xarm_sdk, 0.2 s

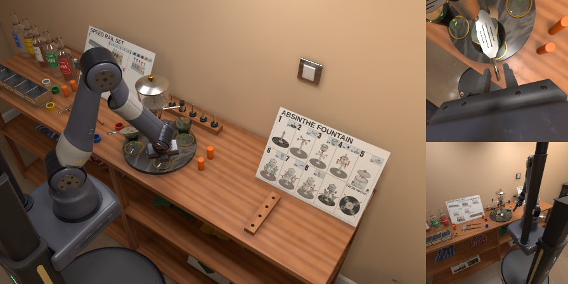R 397 -90 128, 28 31 -91, 74 -67 0, 30. Base. Camera -373 -870 1290, 58 41 -71, 58 -82 0
arm.set_servo_cartesian([397.1, -90.0, 128.4, -179.8, -24.9, 47.9])
arm.set_gripper_position(230)
base.move(0.0, 0.0, 0.0)

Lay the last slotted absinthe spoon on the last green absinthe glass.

arm.set_servo_cartesian([397.0, -89.6, 132.6, -179.8, -24.9, 47.8])
base.move(0.0, 0.1, 0.0)
